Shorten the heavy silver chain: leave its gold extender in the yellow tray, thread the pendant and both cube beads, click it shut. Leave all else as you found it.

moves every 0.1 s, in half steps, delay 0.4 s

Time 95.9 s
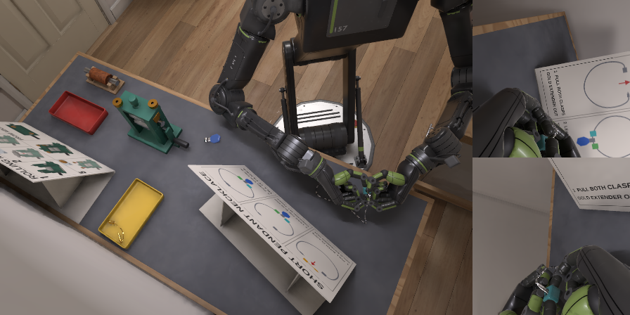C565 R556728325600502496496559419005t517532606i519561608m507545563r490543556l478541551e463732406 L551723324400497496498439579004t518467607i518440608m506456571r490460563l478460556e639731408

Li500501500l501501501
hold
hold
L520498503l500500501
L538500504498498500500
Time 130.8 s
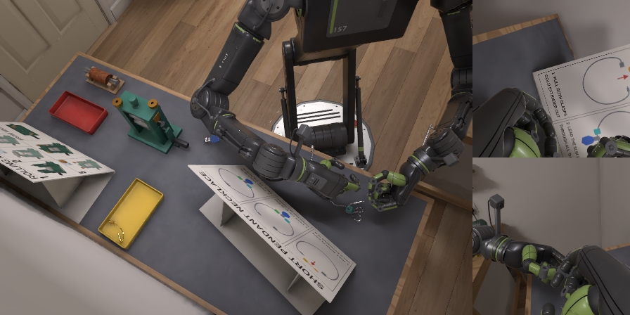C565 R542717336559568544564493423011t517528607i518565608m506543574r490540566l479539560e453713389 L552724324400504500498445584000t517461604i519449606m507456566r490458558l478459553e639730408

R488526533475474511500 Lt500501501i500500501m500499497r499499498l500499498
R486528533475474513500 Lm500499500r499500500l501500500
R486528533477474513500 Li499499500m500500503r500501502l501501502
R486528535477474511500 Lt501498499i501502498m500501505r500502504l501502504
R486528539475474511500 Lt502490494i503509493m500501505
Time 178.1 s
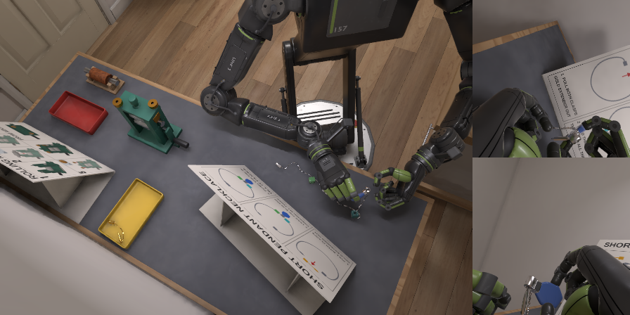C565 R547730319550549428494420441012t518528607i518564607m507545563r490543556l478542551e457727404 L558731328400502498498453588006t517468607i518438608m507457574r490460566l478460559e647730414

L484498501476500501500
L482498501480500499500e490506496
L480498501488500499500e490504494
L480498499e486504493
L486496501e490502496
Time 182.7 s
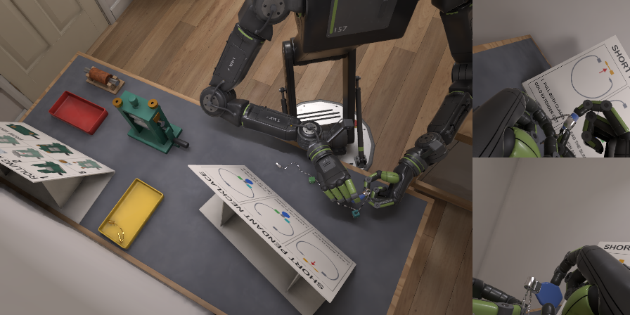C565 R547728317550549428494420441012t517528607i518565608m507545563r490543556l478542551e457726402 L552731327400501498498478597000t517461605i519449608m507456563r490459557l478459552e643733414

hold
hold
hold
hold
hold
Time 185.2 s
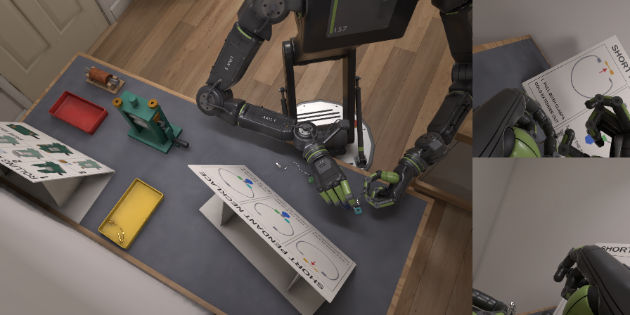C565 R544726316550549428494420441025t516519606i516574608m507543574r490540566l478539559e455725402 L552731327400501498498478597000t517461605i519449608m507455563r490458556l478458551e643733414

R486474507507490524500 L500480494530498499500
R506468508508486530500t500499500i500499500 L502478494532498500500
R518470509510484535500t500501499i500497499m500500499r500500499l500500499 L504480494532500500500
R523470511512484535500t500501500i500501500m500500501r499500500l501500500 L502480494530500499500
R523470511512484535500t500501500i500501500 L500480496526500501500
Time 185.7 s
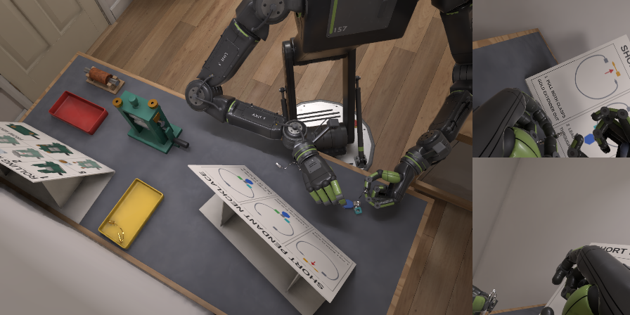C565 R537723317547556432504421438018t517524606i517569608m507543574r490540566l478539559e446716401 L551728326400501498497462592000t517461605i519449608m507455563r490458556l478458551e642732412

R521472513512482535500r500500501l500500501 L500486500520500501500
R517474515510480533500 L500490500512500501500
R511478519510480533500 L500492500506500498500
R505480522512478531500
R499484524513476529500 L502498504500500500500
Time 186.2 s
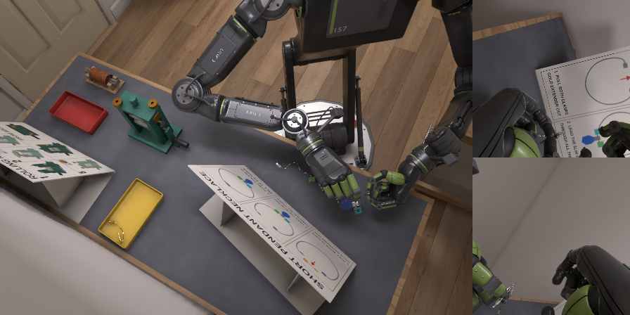C565 R542717319536575445536434434017t517524606i517569608m507543575r490540566l479539559e443699388 L552724325400502498497440580000t517461605i519449608m507455563r490458556l478458551e641729407

R493488526513476527500
R487494527513474527500 L502498502
R480498531513472525500e488440503
R474502533515472523500
R470504535515470523500
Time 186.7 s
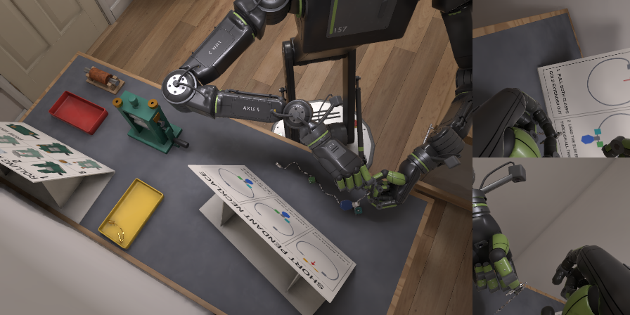C565 R542713325523588460565455438017t517524606i517569608m507543575r490540566l478539560e442682382 L552724325400502498497438578000t517461605i519449608m507455563r490458556l478458551e641729406

R468510534515470521500
R470514535515468519500
R470524535515468519500
R470534533515468517500
R471552527515468515500
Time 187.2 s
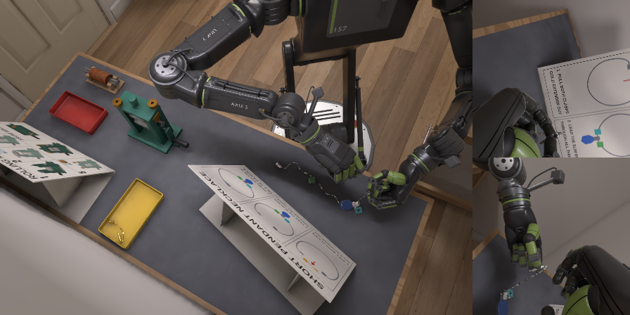C565 R535715334512596476586478455017t517524606i517569608m507543575r490540566l478539560e438669385 L552723324400502498497438578000t517461605i519449608m507455563r490458556l478458551e641728406

R475566523515466513500
R479580515515468511500
R482586509514472507500
R488570505510478504500
R492548506506486502500
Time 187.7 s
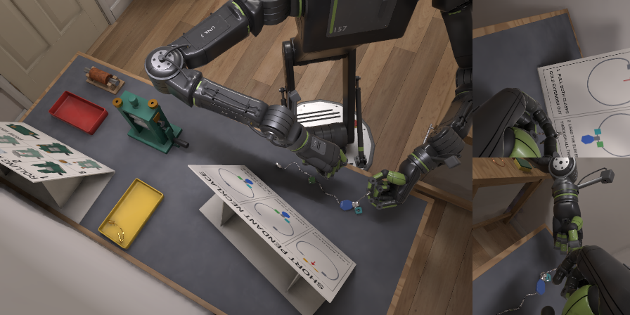C565 R526726342503600492598495481017t517524606i517569608m507543575r490540566l478539560e437670386 L552723325400502498497438578000t517461605i519449608m507455563r490458556l478458551e641728406

R498522504
R500506504500498500500
hold
hold
R502516498500492502500
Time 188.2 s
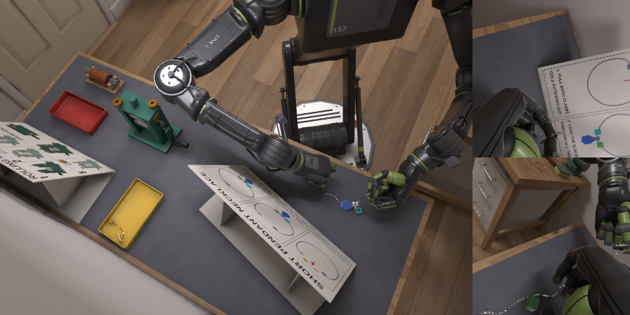C565 R523743343500600500600500497017t517524606i517569608m507543575r490540566l478539560e440677383 L552723324400502498497438578000t517461605i519449608m507455563r490458556l478458551e641728406

R504536496500486502500e517512483
R504544498500486500500
R502540498498490500500
R502536500498494500500
R502530502
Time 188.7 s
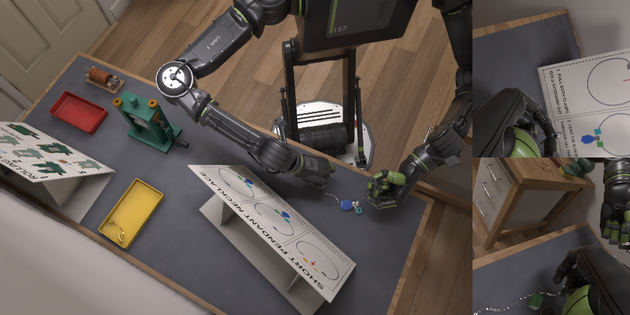C565 R523747343500600500600500503017t517524606i517569608m507543575r490540566l478539560e442679381 L552723325400502498497438578000t517461605i519449608m507455563r490458556l478458551e641728406

R502516502
hold
R500498502
hold
Rt500505500i500495500
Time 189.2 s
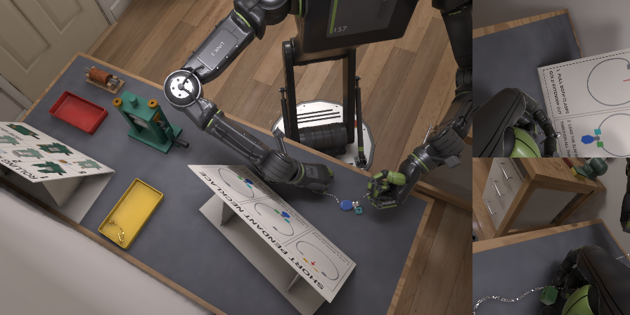C565 R523756342500600500600500508017t517524606i517569608m507543575r490540566l478539560e444683380 L552723324400502498497438578000t517461605i519449608m507455563r490458556l478458551e641728406

hold
R502498502t501504500i501495500
Rt501502500i501495500
Ri501495500
Rt500502500i500495500
Rt500503500i500498500
Rt500501499i500498499m500500499r500500499l501500499
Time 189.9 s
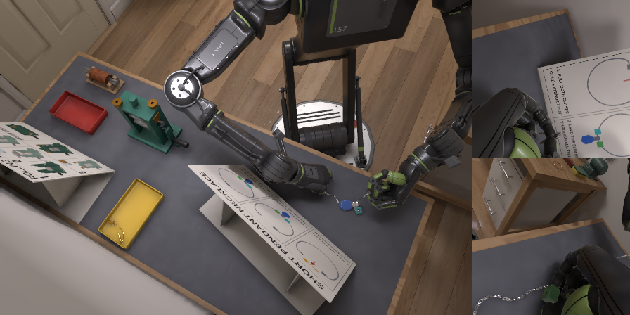C565 R523756342500600500600500508009t518529606i518563608m507543575r490540566l478539560e444683380 L552723324400502498497438578000t517461605i519449608m507455563r490458556l478458551e641728406

Rt500504498i501495498m500500497r500500498l501500498
Rt500506497i501493496r500500497l501500497
Ri501493497m500500497r500500497
Rt500506498m500500497r500500497l501500497
Rm500500497r500500497
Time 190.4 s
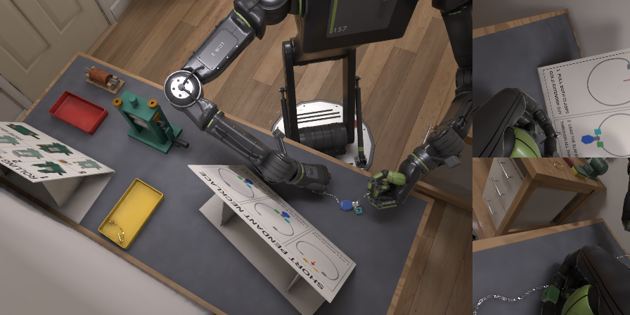C565 R523756342500600500600500508006t517531606i518560608m507543573r490540565l479539559e444683380 L552723324400502498497438578000t517461605i519449608m507455563r490458556l478458551e641728406

Rm500500497r500500497l500500498
Rt501506497i502492496m500500497r500500497l500500498
hold
Rm500500497r500501497l500501498
hold
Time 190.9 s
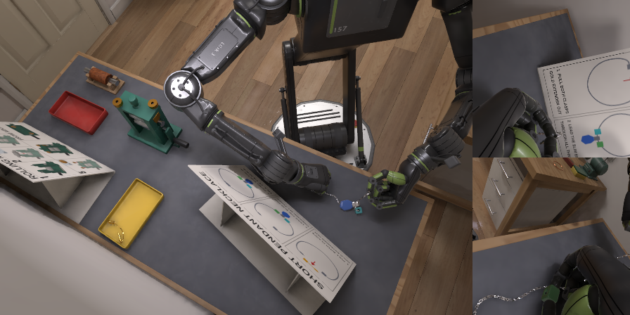C565 R523756342500600500600500508005t517532606i518560608m507544569r490540561l479539555e444683380 L552723324400502498497438578000t517461605i519449608m507455563r490458556l478458551e641728406

R502498504
Rm500501498r499501499l500501499
hold
hold
R502474500500502500500m500501499r500502499l500501499
R502452498498506500500
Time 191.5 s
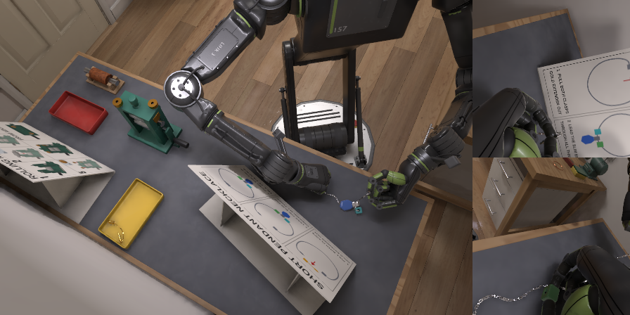C565 R523756342500600500600500508005t518532606i519560608m507544565r490541557l479540552e444683380 L552723324400502498497438578000t517461605i519449608m507455563r490458556l478458551e641728406

R502452490492516500500
R503466484488528499500
R505478482488534497500e488480509
R505484480486536495500
R507488482486536495500
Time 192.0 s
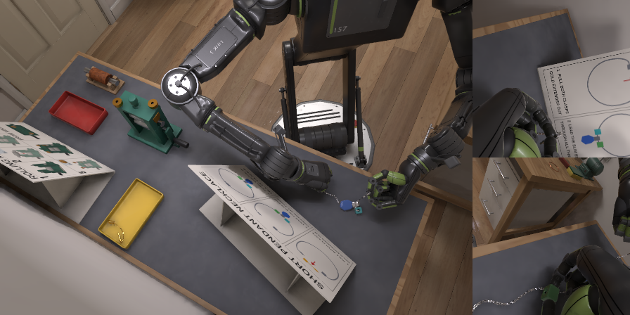C565 R524749341500600497600500502006t518532606i519560608m507545563r490543556l478542551e442680381 L552723324400502498497438578000t517461605i519449608m507455563r490458556l478458551e641728406

R507490482486536497500
R507490482486534497500
R507492484484534497500
R507492484484536497500
R507492482486536495500
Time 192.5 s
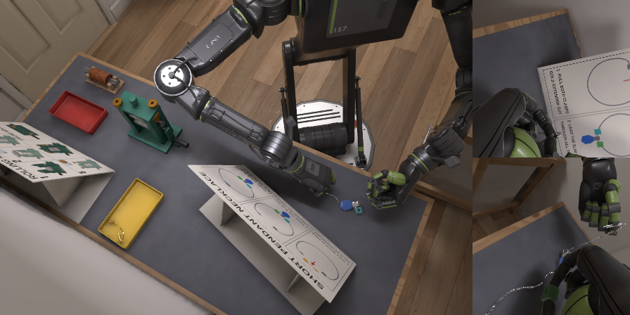C565 R524745335500599485595496470006t518532606i519560608m507545563r490543556l478542551e439677384 L552723324400502498497438578000t517461605i519449608m507455563r490458556l478458551e641728406

R507490480486536495500
R507490482484536497500
R507490482484538497500
R507490482486538495500e523528485
R507488482488538495500
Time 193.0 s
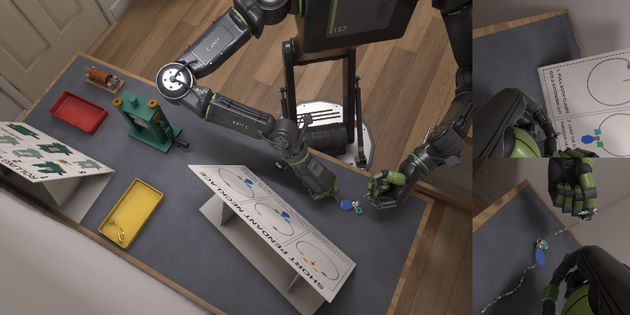C565 R526743329495596472579487440006t518532606i519560608m507545563r490543556l478542551e440683385 L552723324400502498497438578000t517461605i519449608m507455563r490458556l478458551e641728406

R509486484490536496500
R511484487490536494500
R511482489492536494500
R510478491496538492500
R512474493500538490500
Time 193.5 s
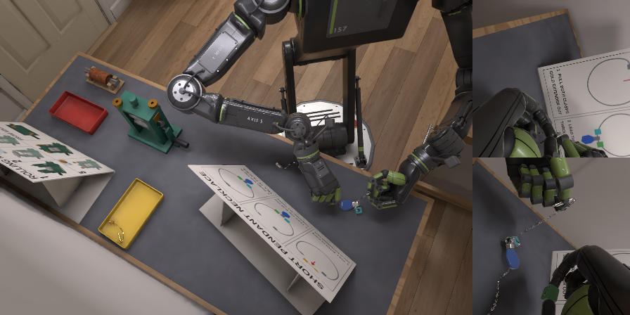C565 R527741324489593465556477420006t518532606i519560608m507545563r490543556l478542551e445691381 L552723324400502498497438578000t517461605i519449608m507455563r490458556l478458551e641728406

R514472495503536486500
R514468499507532484500e535502476
R514464505511530483500e533494476
R516458509513528481500
R517458513517524477500
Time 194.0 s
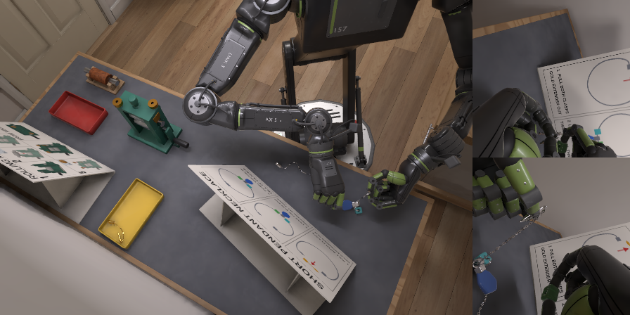C565 R530735321486594468524472407006t518532606i519560608m507545563r490543556l478542551e455697376 L552723324400502498497438578000t517461605i519449608m507455563r490458556l478458551e641728406

R515460517519518477500
R509474512513510485500
R504490506504504494500
R500498502
hold
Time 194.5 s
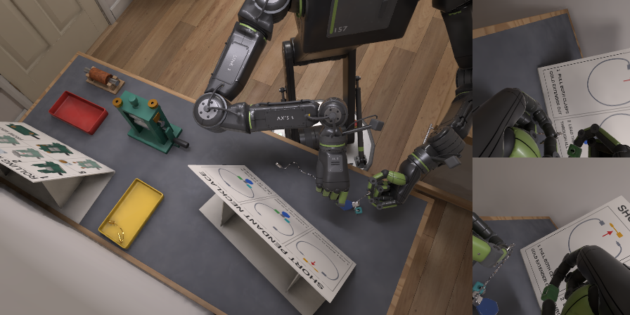C565 R534726324499599483496483401006t518532606i519560608m507545563r490543556l478542551e461696371 L552723324400502498497438578000t517461605i519449608m507455563r490458556l478458551e641728406

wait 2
R507480510509504488500
R513464521519510477500
R515458525523510471500
R513462525523508471500
R513464525523508471500
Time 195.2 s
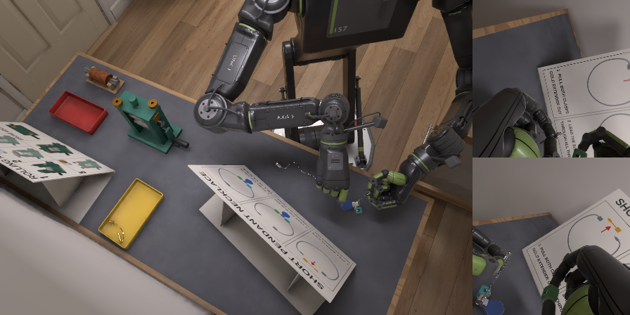C565 R535725325502599486494486401006t518532606i519560608m507545563r490543556l478542551e461695371 L552723324400502498497438578000t517461605i519449608m507455563r490458556l478458551e641728406

R513466525521508471500
R511470523522508469500e488500507
R511474521522508467500
R509478518520508467500
R509484518518510467500 L500498502500502500500
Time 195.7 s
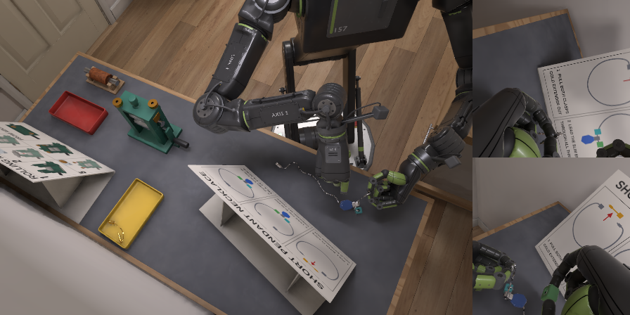C565 R540715332528596505485510402006t518532606i519560608m507545563r490543556l478542551e461695371 L552723324400502498497438578000t517461605i519449608m507455563r490458556l478458551e641728406

R509488516516510467500 L500498502
R507494514516510467500
R505500512514510467500
R503506510512512467500
R504514508510512464500
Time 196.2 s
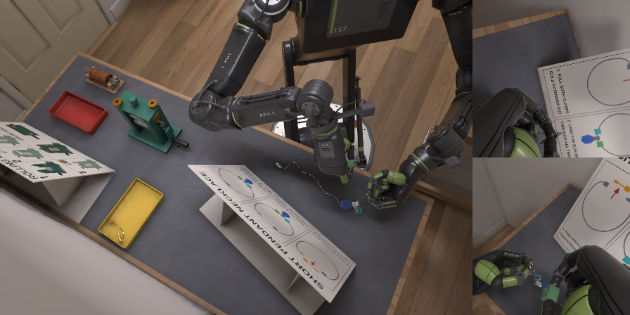C565 R543709337556581518483532407006t518532606i519560608m507545563r490543556l478542551e456699376 L552723324400502499498438578000t517461605i519449608m507455563r490458556l478458551e641728406

R502520504508512464500
R500526500506514464500
R500532498506516464500
R498538498504516464500
R498538496502516466500
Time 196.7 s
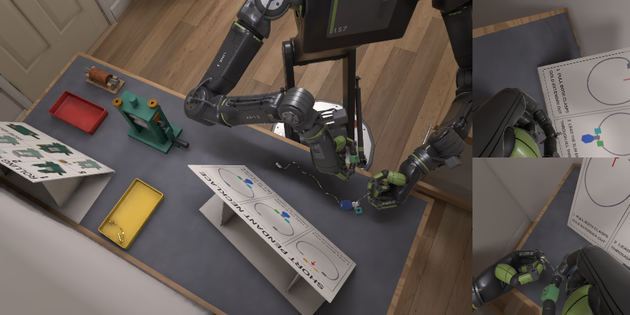C565 R546710339580557518487547413006t518532606i519560608m507545563r490543556l478542551e450707387 L552723324400502499498438578000t517461605i519449608m507455563r490458556l478458551e642728406

R498538496502516466500
R500538496504516466500
R502536496504514468500
R502530496501512472500
R500520498501510480500
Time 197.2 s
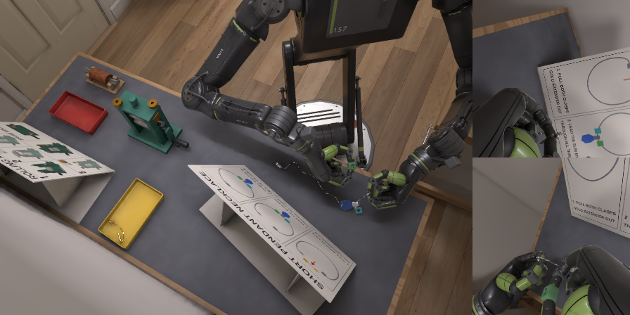C565 R546719337597524506492554417006t518532606i519560608m507545563r490543556l478542551e446718403 L552723325400502499498438578000t517461605i519449608m507455563r490458556l478458551e641728406

R500512500501506488500
R502506502
R502502502500502500500
hold
hold
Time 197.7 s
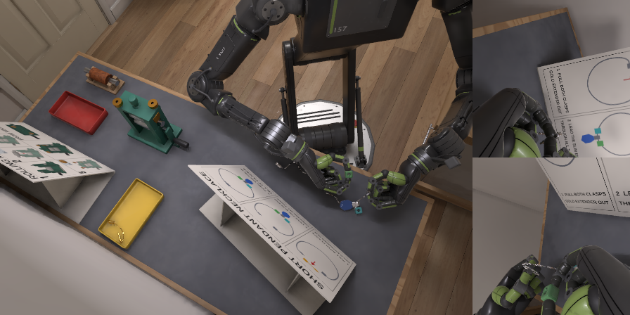C565 R546725336600503497496557418006t518532606i519560608m507545563r490543556l478542551e448724413 L552723324400502499498438578000t517461605i519449608m507455563r490458556l478458551e641728406

R514504495502500500500 L500496502508502498500
R527512485 L500496502514502495500
R535516480502500498500 L500498500514502495500
R533518480504500498500 L500498500512502497500
R531518484504500500500 L500498502508502498500
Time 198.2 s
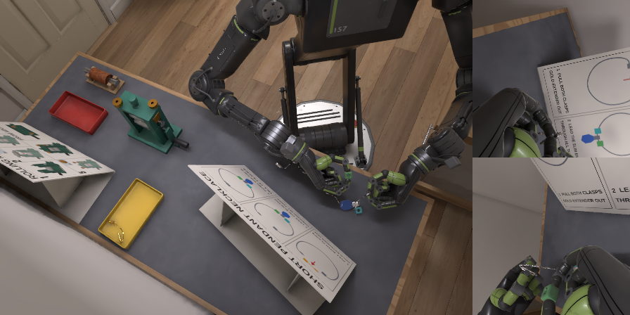C565 R546726335600503496495557418006t518532606i519560608m507545563r490543556l478542551e450726413 L552724325400502499498437578000t517461605i519449608m507455563r490458556l478458551e641728405

R529514483 L500496502502502498500
R521506489502500500500
R510498493
R502492494
R500488494
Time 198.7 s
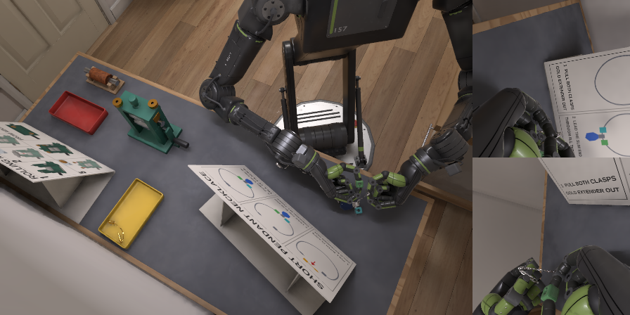C565 R554731330600502496496560420006t518532606i519560608m507545563r490543556l478542551e458730408 L551724324400506501497429570000t517461605i519449608m507455563r490458556l478458551e641726402

R500486494
R500486494
R500486494
R500486494
R500490496
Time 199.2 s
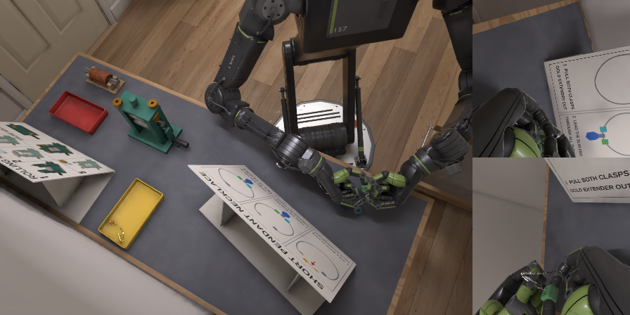C565 R556730327600501496496561421006t518532606i519560608m507545563r490543556l478542551e460730406 L551723324400506502497429571000t517461605i519449608m507455563r490458556l478458551e641726402

hold
hold
hold
hold
Lr500499499
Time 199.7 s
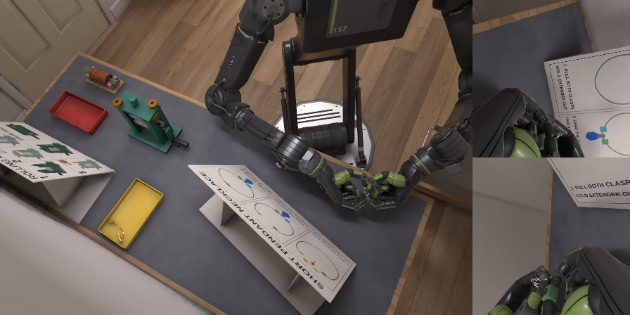C565 R556728325600502496496561421006t518532606i519560608m507545563r490543556l478542551e460730404 L551723324400506502497429571000t517461605i519449608m507455563r490458556l478458551e641726402

Lt503485491i503514489m500500502r500500501l501501501
Lt502497498i501501496m499501506r501503503l501501503
Lt501506501i499491500m500503508r500503507l501503506
Lt501508501i498489500m500501508r500501508l501502507
Lt500509502i498490501m500500506
Lt500504501r500499503l500500502
Ll500500501
Lt500499500i499500500r500500501
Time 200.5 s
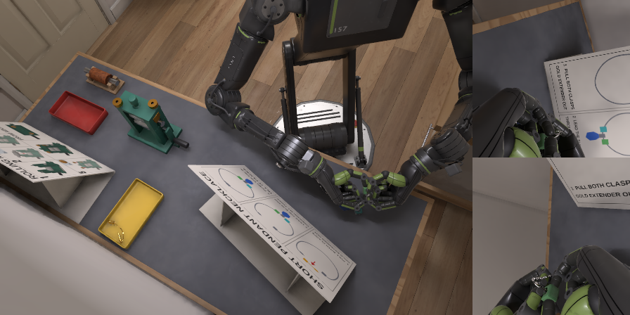C565 R556728325600501496496561421006t518532606i519560608m507545563r490543556l478542551e460730404 L551723324400506502497429571000t518465606i519441607m507458571r490461563l479461557e641726402

Li500501500
hold
hold
hold
Li500501501
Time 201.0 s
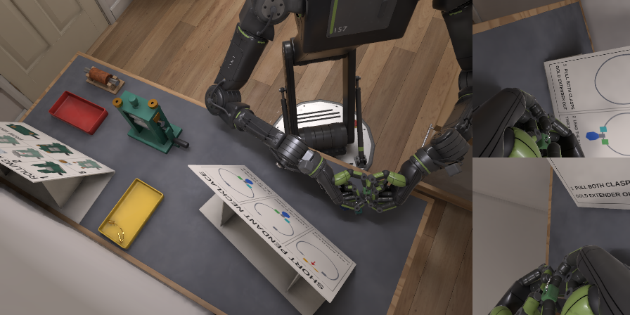C565 R556728325600502496496561421006t518532606i519560608m507545563r490543556l478542551e460730404 L551723324400506502497429571007t518468607i518436608m506457574r490460566l479461559e641726402

hold
L512498503
L526496503i500501500
L534500506496500502500i500501499e525494513
L530508507488498501500
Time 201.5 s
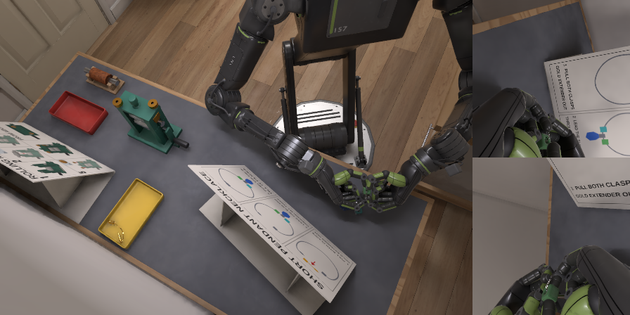C565 R556728325600501496496561421006t518532606i519560608m507545563r490543556l478542551e460730404 L551723324400506502497429571006t518468607i518437609m506457574r490460566l479461559e641726402

L519516511482498503500
L507522514478498503500
L501524516474498503500
L499524516474498503500
L501520512478498503500
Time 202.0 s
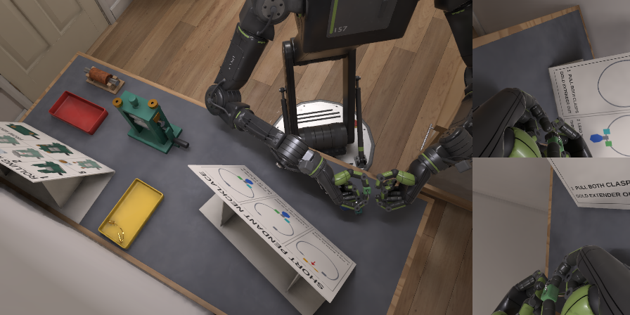C565 R556728325600502496496561421006t518532606i519560608m507545563r490543556l478542551e460730404 L558725325400505501497435576006t518468607i518438608m506457574r490460566l479461559e646726407

L502514510484498503500
L502508506
L500504504496500502500
L500498502
L500498502500500500500
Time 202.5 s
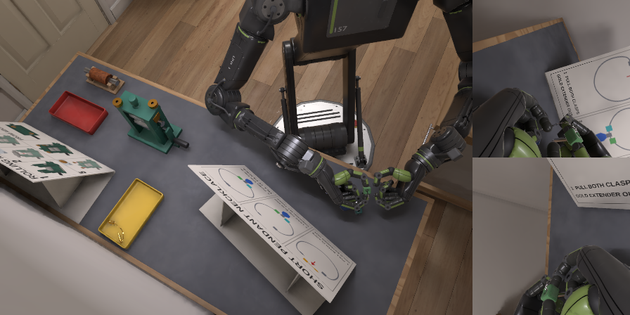C565 R556728325600502496496561421006t518532606i519560608m507545563r490543556l478542551e460730404 L558731328400502498497452587006t517468607i518438608m506457574r490460566l479461559e646731415

hold
hold
hold
L496496500492500500500
L492498500482500499500
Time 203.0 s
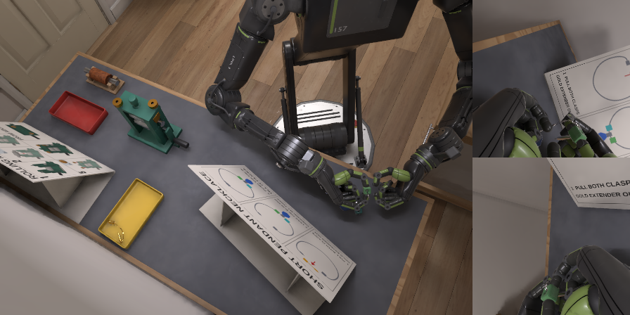C565 R556728325600502496496561421006t518532606i519560608m507545563r490543556l478542551e460730404 L558732329400502498497453588006t517468607i518438608m506457574r490460566l479461559e646731416

L488500499476500501500
L484498497472500501500
L482498497474502499500
L482500499480502499500
L480498499488500501500
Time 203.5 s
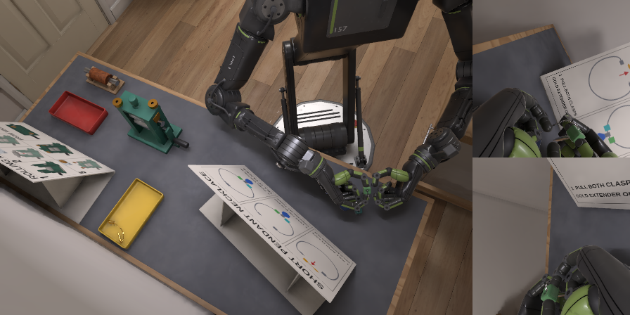C565 R556728325600502496496561421006t518532606i519560608m507545563r490543556l478542551e460730404 L557732328400501498497463593006t517468607i518438608m506457574r490460566l479461559e645732416

L478498501
L486498501
hold
hold
Li500499501
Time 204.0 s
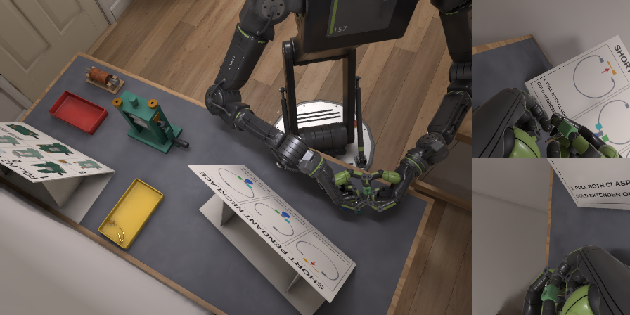C565 R556728325600502496496561421006t518532606i519560608m507545563r490543556l478542551e460730404 L552732327400501498498477597006t517468607i518438608m506457574r490460566l479461559e641734416

hold
hold
L498498504506500500500
L498498506512500499500
L500498504518500499500
